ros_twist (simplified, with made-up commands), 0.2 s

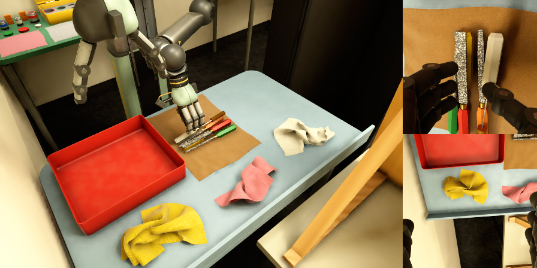R 549 -308 438, 0 0 -100, 0 100 0, 126, tips 0 -75 145, 23 74 147, 0 74 147, -23 74 147. L 392 -67 75, 31 0 -95, -95 3 -31, 27, tips 0 23 145, 23 -22 146, 0 -22 146, -23 -22 146. Base. Camera 974 -440 714, -58 41 -70, 60 80 -2

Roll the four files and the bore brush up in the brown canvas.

right_twist: {linear: {x: 0.000, y: 0.000, z: 0.000}, angular: {x: 0.00, y: 0.00, z: 0.00}}
right_gripper: {position: 0.126}
right_thumb: {thumb_x: 0.000, thumb_y: 0.000, thumb_z: 0.000}
right_index: {index_x: 0.000, index_y: 0.000, index_z: 0.000}
right_middle: {middle_x: 0.000, middle_y: 0.000, middle_z: 0.000}
right_ring: {ring_x: 0.000, ring_y: 0.000, ring_z: 0.000}
left_twist: {linear: {x: 0.009, y: 0.048, z: 0.052}, angular: {x: -0.01, y: 0.02, z: 0.04}}
left_gripper: {position: 0.030}
left_thumb: {thumb_x: 0.000, thumb_y: 0.005, thumb_z: -0.001}
left_index: {index_x: 0.000, index_y: -0.005, index_z: 0.000}
left_middle: {middle_x: 0.000, middle_y: -0.007, middle_z: 0.000}
left_ring: {ring_x: 0.000, ring_y: -0.007, ring_z: 0.000}
cmd_vel: {linear: {x: 0.000, y: 0.000}, angular: {z: 0.00}}
